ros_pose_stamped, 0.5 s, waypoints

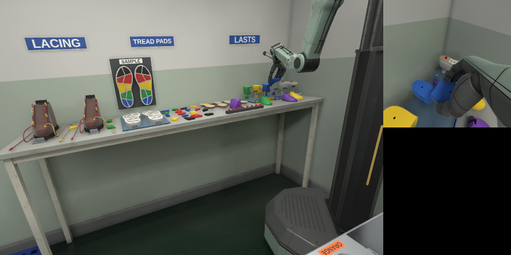R 291 -580 977, 31 -24 -92, -62 -79 0, 57, tips 19 17 149, 31 92 150, 8 95 150, -13 51 68. Base. Camera 292 1084 1111, 38 -87 -31, -92 -38 -7
pose: {position: {x: 0.2914, y: -0.5800, z: 0.9766}, orientation: {x: 0.926, y: -0.321, z: 0.189, w: 0.065}}
gripper: {position: 0.0574}
thumb: {thumb_x: 0.0190, thumb_y: 0.0166, thumb_z: 0.1487}
index: {index_x: 0.0305, index_y: 0.0917, index_z: 0.1498}
middle: {middle_x: 0.0082, middle_y: 0.0946, middle_z: 0.1497}
ring: {ring_x: -0.0135, ring_y: 0.0508, ring_z: 0.0679}
base: {forward: 0.0000, left: 0.0000, turn_left: 0.000}

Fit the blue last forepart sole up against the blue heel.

pose: {position: {x: 0.2939, y: -0.5809, z: 0.9710}, orientation: {x: 0.919, y: -0.325, z: 0.216, w: 0.065}}
gripper: {position: 0.0429}
thumb: {thumb_x: 0.0220, thumb_y: 0.0559, thumb_z: 0.1395}
index: {index_x: 0.0288, index_y: 0.0725, index_z: 0.1458}
middle: {middle_x: 0.0079, middle_y: 0.0743, middle_z: 0.1445}
